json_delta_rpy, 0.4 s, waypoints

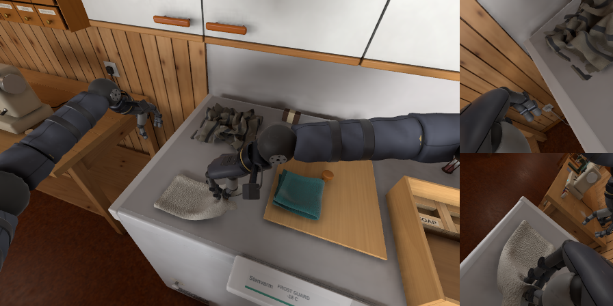R 440 42 86, 0 0 -100, 35 94 0, 2, tips 14 37 125, 25 52 126, 6 55 125, -9 41 58, -21 40 52. L 722 302 65, 0 0 -100, -94 35 0, 58, tips 15 -10 124, 23 -83 125, 6 -83 125, -10 -40 66, -21 -40 59. Base. Head 0 45. Camera 131 34 542, 71 -2 -71, 0 -100 2

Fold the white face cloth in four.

{"right": {"position": {"x": 0.5, "y": 2.2, "z": 41.6}, "rotation": {"roll": 0.0, "pitch": 0.2, "yaw": 0.0}, "grip": 0.00, "thumb": {"thumb_x": 7.1, "thumb_y": 44.6, "thumb_z": -27.4}, "index": {"index_x": -7.6, "index_y": -22.4, "index_z": -11.8}, "middle": {"middle_x": -1.1, "middle_y": -20.5, "middle_z": -12.5}, "ring": {"ring_x": -1.0, "ring_y": 0.9, "ring_z": -0.9}, "little": {"little_x": 0.0, "little_y": 0.9, "little_z": -0.9}}, "left": {"position": {"x": 0.4, "y": -0.2, "z": 0.1}, "rotation": {"roll": 0.0, "pitch": 0.0, "yaw": -0.1}, "thumb": {"thumb_x": 0.2, "thumb_y": 0.5, "thumb_z": 0.4}, "index": {"index_x": 0.0, "index_y": 0.2, "index_z": 0.0}, "middle": {"middle_x": 0.3, "middle_y": -0.7, "middle_z": -0.6}, "ring": {"ring_x": -0.1, "ring_y": 0.0, "ring_z": -0.1}, "little": {"little_x": 0.3, "little_y": 0.0, "little_z": 0.0}}, "head": {"pan": 0.1, "tilt": -0.1}}
